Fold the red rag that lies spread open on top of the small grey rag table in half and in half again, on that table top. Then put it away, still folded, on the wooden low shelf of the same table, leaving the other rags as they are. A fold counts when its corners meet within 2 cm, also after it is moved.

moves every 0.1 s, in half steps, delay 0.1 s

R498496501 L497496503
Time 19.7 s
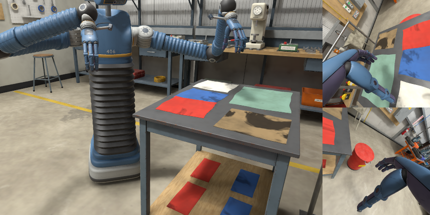C520 R425540493500600500526500403116t515473639i523611642m506611642r489611637e301526527 L587526552500600500474500597116t515527639i523389642m506389642r489388637e592545673

Le502490506
Le507470518
L498494501e509456524
Le508456529
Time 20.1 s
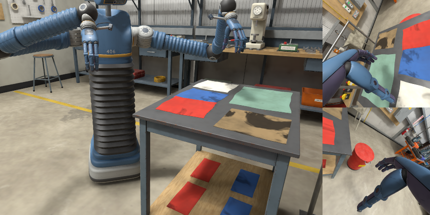C520 R425540493500600500526500403116t515473639i523611642m506611642r489611637e301526527 L587526552500600500474500597116t515527639i523389642m506389642r489388637e593542675

R496498501 Le506458523
Le505462522
Le504466517
Le503470513
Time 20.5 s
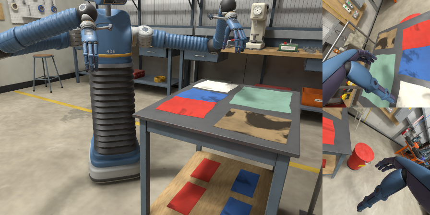C520 R425541493500600500526500403116t515473639i523611642m506611642r489611637e301526527 L587526552500600500474500597116t515527639i523389642m506389642r489388637e595530682

Le503474516
Le502474512
Le501472514
L497494503e501476507
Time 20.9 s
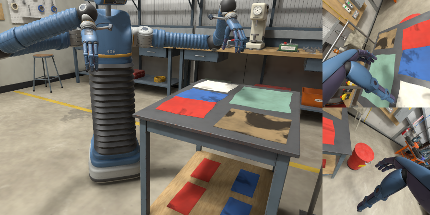C520 R425541493500600500526500403116t515473639i523611642m506611642r489611637e301526527 L587526552500600500474500597116t515527639i523389642m506389642r489388637e595525684

Le501482507
Le501484507
R498496501 Le501484507
hold
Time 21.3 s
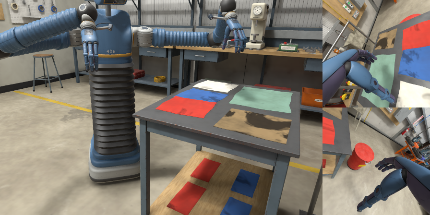C520 R425541493500600500526500403116t515473639i523611642m506611642r489611637e301526527 L587526552500600500474500597116t515527639i523389642m506389642r489388637e595519687

Le501486504
hold
Le501484504
hold
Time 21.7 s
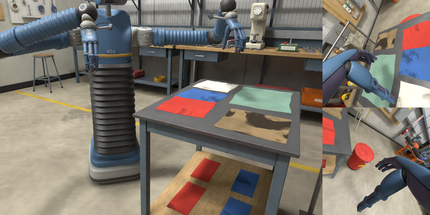C520 R425541493500600500526500403116t515473639i523611642m506611642r489611637e301526527 L587526552500600500474500597116t515527639i523389642m506389642r489388637e595516689

Le501488502
hold
hold
hold
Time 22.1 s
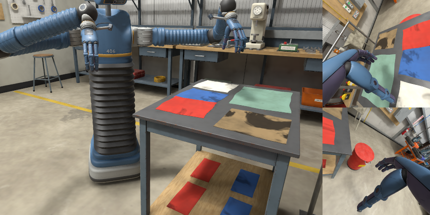C520 R425541493500600500526500403116t515473639i523611642m506611642r489611637e301526527 L587526552500600500474500597116t515527639i523389642m506389642r489388637e595515689

hold
R513502503500502500500t500502501i500498500m500498500r500498500 L491502489500504500500t500499501i500502500m500502500r500502500
R531508506500506500500t500505502i500495500m500495500r500495500 L480512472500510500500t500496502i500505500m500505500r500505500
R559516509502510499500t500507502i500492500m500492500r500492500 L467528450502516499500t500493502i500508500m500508500r500508500
R580524510503514500500t500509502i500490500m500490500r500490500 L457538432502522499500t500490502i500510500m500510500r500510500
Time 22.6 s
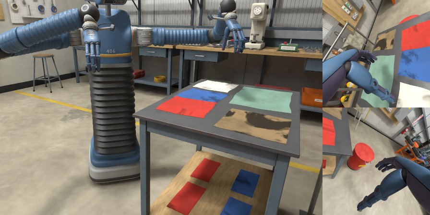C520 R430542493500600500523500403116t515476640i523607642m506607642r489608637e308526525 L585528548500600500479500598116t515524640i523393642m506393642r489392637e595515684

R597530511503516500500t500510501i500490500m500489500r500489500 L450544420503526500500t500490501i500511500m500511500r500511500e500508420
R600528512500518500500t500508503i500490500m500489500r500489500 L447548416503528500500t500491503i500511500m500511500r500511500
R601530513500518500500t500510500i500490500m500489500r500490500e610494483 L446546415502530499500t500489500i500510500m500511500r500510500
R601526513502518499500t500508499i500489500m500490500r500490500e609472488 L445546416500530500500t500489500i500510500m500510500r500510500
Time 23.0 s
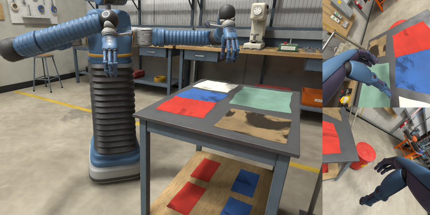C520 R448548495500600502512503401094t515486642i523595642m506595642r490596637e325528521 L576537533500600503495497600094t515514643i523405642m506405642r490404637e595517671

R599528514502518499500t500504498i500489500m500490500r500490500e610478493 L445546416500528500500t500490498i500510500m500510500r500510500
R599530514502518499500t500503499i500489500m500489500r500489500e611472497 L446548415502528499500t500495500i500511500m500511500r500511500
R601532513502518499500t500508499i500489500m500489500r500489500e615478502 L446550412502528499500i500511500m500511500r500511500
R603526512502518499500t500510500i500489500m500489500r500489500e614472507 L446546412502528499500i500511500m500511500r500511500
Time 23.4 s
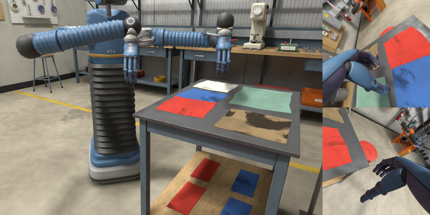C520 R473556498500600504497504400072t515493642i523580642m506580642r490580637e352520519 L563550512501600505520495598068t515504646i523420642m506420642r490420637e591521647

R601530513502518499500t500508501i500489500m500489500r500489500e617476513 L445548416502528499500t500495498i500511500m500511500r500511500
R600526512502518499500t500508501i500495500m500495500r500495500 L446546418502528499500t500495500i500505500m500505500r500505500
R595526512502516499500t500510501i500495500m500495500r500495500 L448544421500528500500t500493501i500505500m500505500r500505500
R588526513502514499500t500511501 L452542426500526500500t500492501
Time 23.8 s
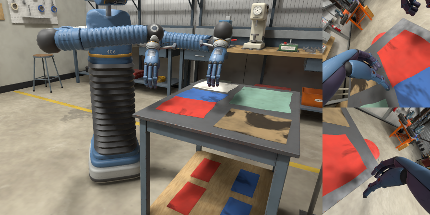C520 R492562500501600506485506401050t515503643i523568642m506569642r490569637e370517522 L554559496502600506537494593051t515498643i523432642m506432642r490431637e585525632

R567518510499512498500t500507501i500499500m500499500 L463530442502518499500t499490501
R542510507499508498500t500508501i500495498m500497499 L472516463500512497500t499493501
R517502505499504498500t500501500i500500499m500499500 L485504484t500492501i499505499m500503499
R503498503t500503500i500501500 Lt500499500i501500500m501500500
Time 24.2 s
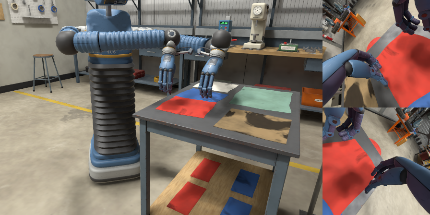C520 R508567501501600507477507403034t515515645i523564641m506565642r490567637e388518526 L546567482504600507551492586038t515487644i523434642m506434642r490433637e578529617

Rt500509501i499497500m500498500 Lt500497500i500499500m500499500
Rt499500500i500501501m500501500
R498496501t500499499
R498496501t500496499
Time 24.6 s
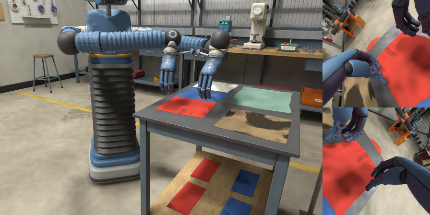C520 R508567501502600506476507403031t515519645i523564642m506565642r490567637e388519526 L546568482504600506551493586034t515484645i523434642m506434642r490433637e578529617

R497494503 L497492503
R497492503 L497490503
R497492503
hold
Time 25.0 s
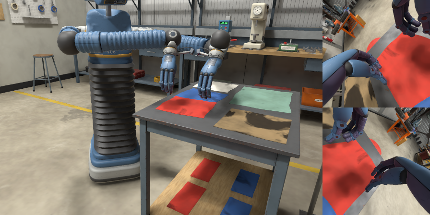C520 R508567501502600506476507403034t515517644i523566642m506566642r490567637e388518526 L546567482504600506551493586034t515483645i523434642m506434642r490433637e578529617

hold
R498510501 L498508501
R500524500 L500524500
R502540499 L500540500
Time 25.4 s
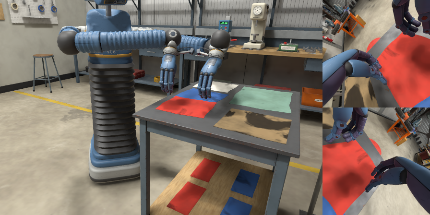C520 R508568501502600506476507403034t515517644i523566642m506566642r490567637e388519526 L546568482504600506551493586034t515483645i523434642m506434642r490433637e578529617

R503548497 L502546499e495520497
R503544500e514538507 L500542500500502500500e495518497
R500530500 L498530501e495514494
R497524503 L497524503e495518494
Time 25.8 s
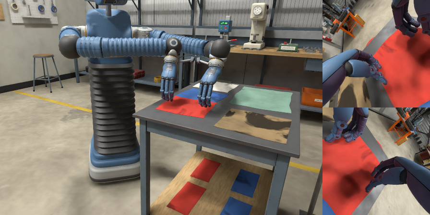C520 R509577501502600506476507403034t515517644i523566642m506566642r490567637e389524527 L546577482504600506551493586034t515483645i523434642m506434642r490433637e578532618

R496512501 L498514501
R498504501 L498504501
L498502501
hold
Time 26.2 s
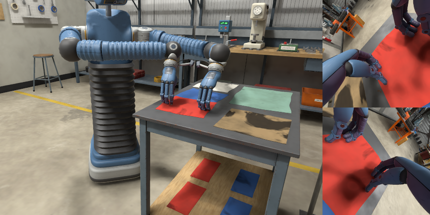C520 R509581501502600506476506403034t515517644i523565642m506566642r490567637e389526527 L546581482504600506552493585034t515483645i523435642m506434642r490433637e578534618

hold
R497504503 L498504501i501498501
R497506503t500502500i500500501m500499501r500498500 L498506501t500499500i500500501m500501501r500502500
R498508501t500505500i500496501m500496501r500495500 Lt500496500i500503501m500504501r500505500
Li500503501
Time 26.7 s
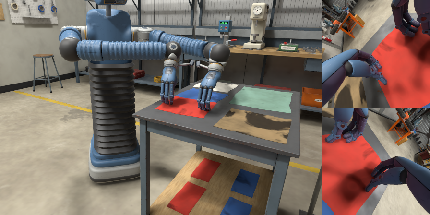C520 R509581501502600506476506403032t515517644i523564642m506565642r490565637e389527527 L546581482504600505552493585033t515483645i523436642m506435642r490435637e578534618

Rt500505500i500496500m500496500r500495500 Lt500496500i500504501m500505500r500505500
Rt500505500i500496500m500495500r500495500 L500506503t500495500i500504501m500505500r500505500
Rt500505500r500495500 Li500504501m500505500r500505500
Rt500505500i500497501m500496501r500495500 Lt500495500i500504501m500504501r500505500
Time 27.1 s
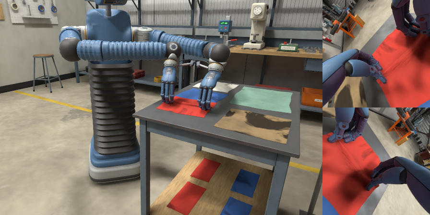C520 R509581501502600506476506403021t515522644i523558641m506558642r490559637e389527527 L546581482504600506552493585021t515479644i523443642m506442642r490441637e577534618

Rt500505500i500497501m500496501r500495500 Lt500495500i500504500m500504500r500505500
Rt501505500i500497501m500496501r500495500 Lt500495500i500504500m500505500r500505500
R496506501t501505500i500496501m500495500r500495500 Lt500495500i500504500m500505500r500505500
Rt501505500i500496500m500495500r500495500 Li500504500m500505500r500505500
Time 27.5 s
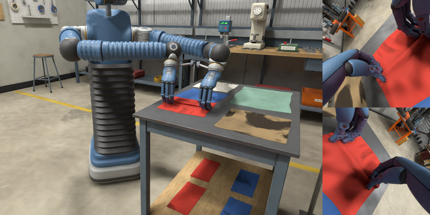C520 R509581501502600506476507403013t514525644i523553642m506552642r490552638e389527527 L546581482504600506552493585013t514476644i523449642m506448642r490448638e577534618

Rt500505500i500496500m500495500r500495500 Lt501495500i500504500m500505500r500505500
Rt500505500i500496500m500495500r500495500 Lt501495500i500504501m500505500r500505500
Ri500496501m500495500r500495500 Li500504501m500505500r500505500
Rt500505500i500496501m500495500r500495500 Lt500495500i500505500m500505500r500505500
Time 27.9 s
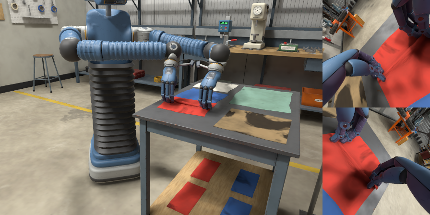C520 R509581501502600507476507403004t514527644i523547642m506545642r490545638e389527527 L546581482504600506552493585003t515473644i523455642m506455642r490455638e577534618

Rt501505500i500495500m500496500 Lt500495500i500504500
Rt501501500i500498500m500499500 Lt500495500
Rt501515499i498494496m500496497 Lt501493500i499503498m500502499
Rt502531497i496487493m500492495 Lt502477498i497509494m500506496
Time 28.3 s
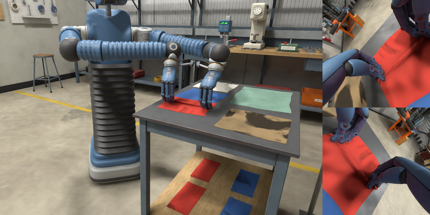C520 R509581501502600506476507403001t514527644i523544642m506543642r490542638e389527527 L546581482504600506552493585000t514472644i523458642m506458642r490458638e577534618

Rt503543492i495482489m499489493 Lt503463494i495516490m499510494
R497504500 L498504501t503459493i495516491m499511494
R497494500500502500500 L498492501t504460492i495516491
R497478500 L497478503
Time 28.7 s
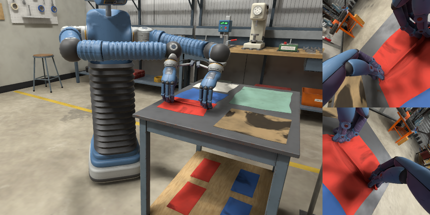C520 R509581501502600507476507403000t514530644i522544642m505543642r490542638e389527527 L546581482504600506552493585000t514468644i522460641m505457642r490458638e577534618

R497456503502500499500i495481489 L495456504t504461492i494517490
R497438505t504540492 L497438505502500499500t504461492
R497442505 L497442505t505462492
R498460504501500502500t505540492i493481489m501486493 L495458504t505463491i493516491m499515491
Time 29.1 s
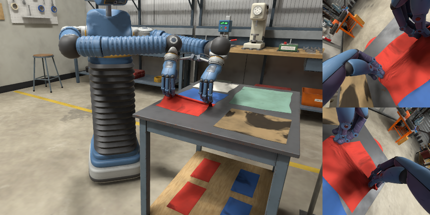C520 R509572501503600508476508403000t513533644i524544642m504545642r490542638e389523527 L546572482504600507552492585000t513463644i523461641m506455645r490458638e578532617

R498480501 L497480503t505465491i494515491
R500492500i492480490
Rt503540492 Lt504467491e496498493
Rt503541491 Lt502509501i501496502m500503497r500497500
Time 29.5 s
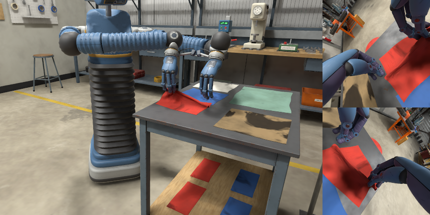C520 R510569501502600508476509403000t515533644i525543642m510546643r490542638e389520527 L546569483504600507552492585000t513457643i522461641m506453645r490458638e578530617

Li501494501m500502496r500496500
Lt502508500m500502497
Lt503486498i498505496m500507495
L497498503t503482497i498508496m499509495
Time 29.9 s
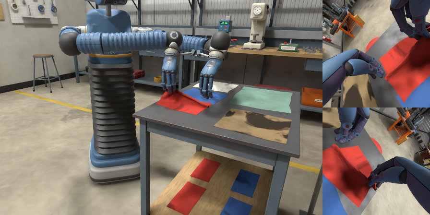C520 R509569501502600508476508403000t515532644i525543643m509545643r490542638e389520527 L546569483504600507552492585000t513460643i523458641m506452644r490454638e578529617

R497498503 L497498503t501499500i501500500m499505498
Lt501507500i501497502m500503499
R496498501 Lt501509500i501495502m500502499
Li501496502
Lt501506500i502496502
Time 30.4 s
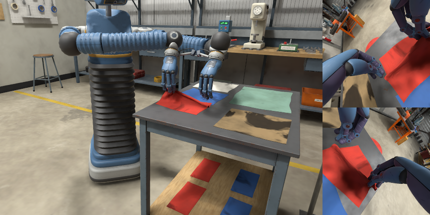C520 R509569501502600508476508403000t515532644i525542643m509545643r490542638e389520527 L546569483504600507552492585000t513462643i524456642m505452644r490454638e578529617

Lt500502499i501500500m500502499
Lt500497499i499503498m500503498
Lt501489498i498507496m500505497
Lt500495499i498505498m500503498
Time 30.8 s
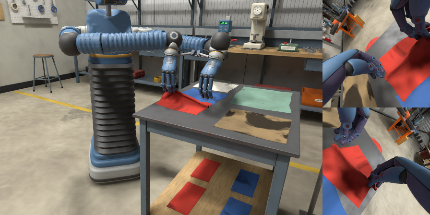C520 R509569501502600508476508403000t515532644i525542643m509545643r490542638e389520527 L546569483504600507552492585000t514461643i525455642m505453643r490454638e578529617

Lt500503500i499500500m500501500
Lt500507500i499499501m501500500
Lt500506500
Lt500502500i500501500m500501500
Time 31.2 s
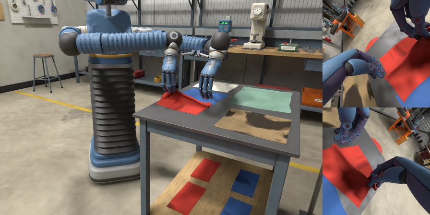C520 R509569501502600508476508403000t515532644i525542643m509545643r490542638e389520527 L546569483504600507552492585000t514463643i525454643m505453643r490454638e578529617

Lm500502499
Li499502499
hold
Lt500500499
Lt500499500
hold
Lt500501500
Lt500499500i499502499m500502499
hold
hold
hold
hold
Li499502499
Lt501498500
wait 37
L493498504500504500500t500499500r500499500
L487502506500508500500t500505501i501496500m501495500r500494500
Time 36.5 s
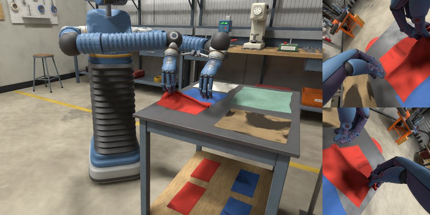C520 R509569501502600508476508403000t515532644i525542643m509545643r490542638e389520527 L546569483504600507552492585000t514464643i524455642m505454643r490454638e578529617

L482504510498514501500t500513501i502487501m501487500r500490499
L479504509497518500500t500516501i501482501m500483500r500485500
L482504510497518500500t500512500i499486500m500487500r500487500
L485502507500512500500t501506500i498493499
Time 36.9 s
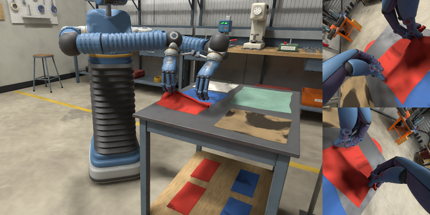C520 R509569501502600508476508403000t515532644i525542643m509545643r490542638e389520527 L543570484505600506559493580017t514475644i525443643m506442642r490444637e578530617

L491500505500506500500
L494498502r500499500
L497506503
L498516501
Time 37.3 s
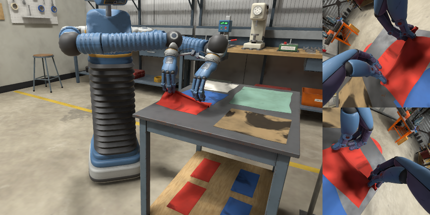C520 R509569501502600508476508403000t515532644i525542643m509545643r490542638e389520527 L541572485505600505564493576029t515480644i523436642m506436642r490436637e578532617

L498526501
L498530501
L498530501
L498526501
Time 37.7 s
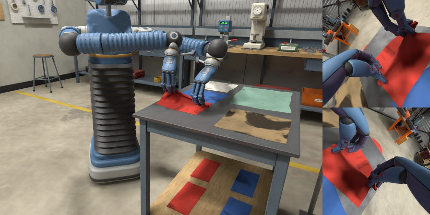C520 R509569501502600508476508403000t515532644i525542643m509545643r490542638e389520527 L541577485505600505564493576029t515481644i523436642m506436642r490436637e578534618

L497516503500500500500e496508495
L497510503
hold
L498508501t500498500i500500501m500501500r500501500
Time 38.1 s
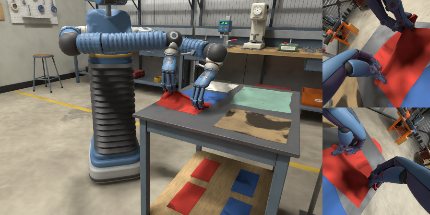C520 R509569501502600508476508403000t515532644i525542643m509545643r490542638e389520527 L541581485505600505564493577028t515481644i523438641m506437642r490436637e578535618

Lt500495500i500503501m500504500r500505500
hold
Lt500495500i500503501m500504501r500505500
Lt500495500i500503501m500504501r500505500
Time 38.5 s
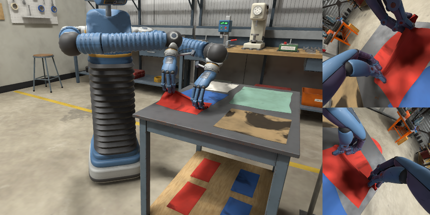C520 R509569501502600508476508403000t515532644i525542643m509545643r490542638e389520527 L541581485504600505564494577022t515478644i523442641m506441641r490440637e577535618

Lt500495500i501503501m500504501r500505500
Lt500495500i501503501m500504500r500505500
Lt500495500i500503501m500505500r500505500
Lt500495500i500503501r500505500
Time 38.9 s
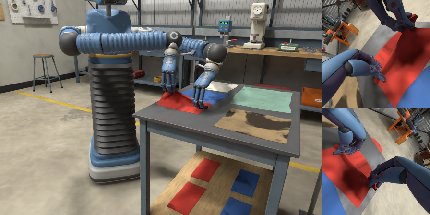C520 R509569501502600508476508403000t515532644i525542643m509545643r490542638e389520527 L541581485505600505564493577013t515475644i523447641m506446642r490446637e577535618

Lt500495500i500503501m500504501r500505500
Lt500495500i500503501m500504501r500505500
Lt501495500i500504501m500505500r500505500
Lt501495500i500504501m500505500r500505500
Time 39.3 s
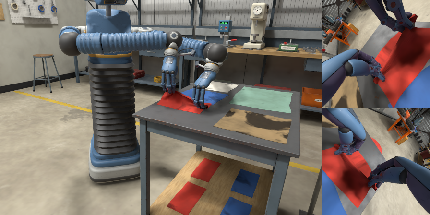C520 R509569501502600508476508403000t515532644i525542643m509545643r490542638e389520527 L541581485505600505564493577004t514473644i522453642m506453642r490453637e577535618

Lt501500500i501504500m500505500r500505500
Lt501492500i500502499m500502499
Lt502476498i497509495m499505496
Lt503461494i495515491m499508494
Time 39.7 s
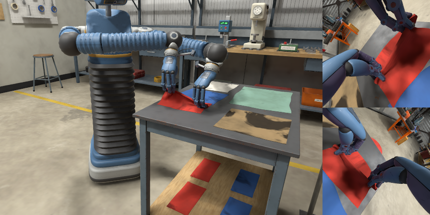C520 R509569501502600508476508403000t515532644i525542643m509545643r490542638e389520527 L541581485505600505564493577002t514473644i523457642m506456642r490458638e577535618

Lt504457492i495517490m499510494
Lm500511494
L498500501i494518490m500512494
L500492500
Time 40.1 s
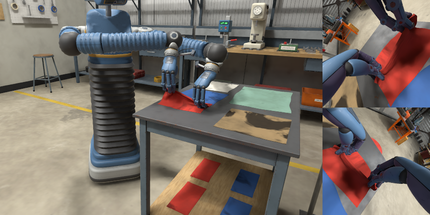C520 R509569501502600508476508403000t515532644i525543643m509545643r490542638e389520527 L541581485505600505564493577000t513469644i523457642m506455642r490458637e577535618

L501480502t504459492
L501466502502500499500i493519490m498513494
L503458500m498514493
L502460499
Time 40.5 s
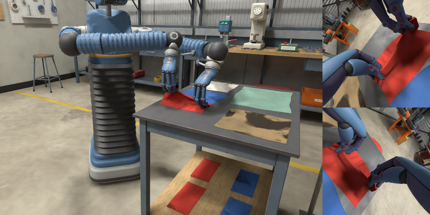C520 R509569501502600508476509403000t515532644i525543643m509545643r490542638e389520527 L542578485505600506564492576000t513468644i524457642m506454643r490458637e577534617

L500470500t506460492
L500476500502500499500i494519489
hold
L498492501t506461491
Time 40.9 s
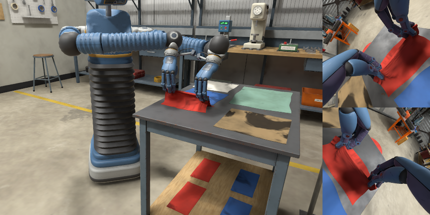C520 R509569501502600508476508403000t515532644i525543643m509545643r490542638e389520527 L543572484506600507564491576000t512466644i523456643m504453644r490458637e577531616

hold
Li495520488
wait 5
R497486503502496499500 L499486506500498500500
R495474504502492499500 L499474511500492500500e504488505
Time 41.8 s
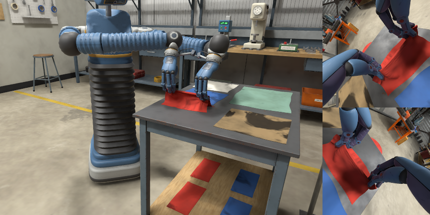C520 R509568501502600509477509403000t515532644i525543643m509545643r490542638e389520527 L543571485506600507563491577000t512467644i523457643m504454644r490458637e577531617

R494456505502486499500 L502456522502486499500
R494444508502480499500 L501444530503482497500
R492440509504478499500 L503442536503478497500
R492446509504476499500e495488497 L502448537503476497500
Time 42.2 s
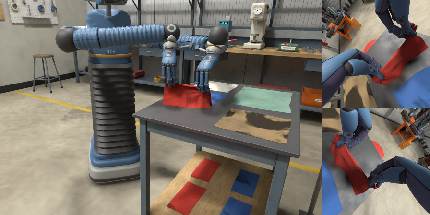C520 R509560502501599510488510401000t515532644i525542643m509546643r490542638e386516526 L543563489506599509555489583000t512466643i523457643m504454644r490458637e580527620

R494462508504476499500 L505464537503476497500
R496478508504476499500 L502480537503476497500
R497488505503482500500 L502490532503480500500
R497494505500488500500 L501494523503488500500
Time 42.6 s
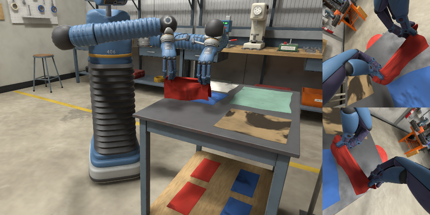C520 R508553504500599513505513401000t515533644i525542643m509546643r490542638e383513525 L545557497506599512539487591000t512466643i523457643m504454644r490459637e583523627

R495498504500494500500 L499496511502494499500
hold
hold
hold
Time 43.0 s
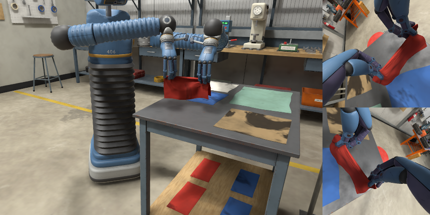C520 R508554504499599514508514401000t515533644i525542643m509546643r490542638e382513524 L545557499505599513535486592000t512466643i523456643m504454644r490459637e584523629

hold
hold
R497494503 L498496501
hold
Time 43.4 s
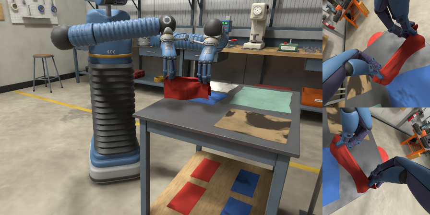C520 R508554504499599514508514401000t515533644i525542643m509546643r490542638e382513524 L545557499505599513535486592000t512466643i523456643m504454644r490459637e584523629

hold
hold
hold
hold
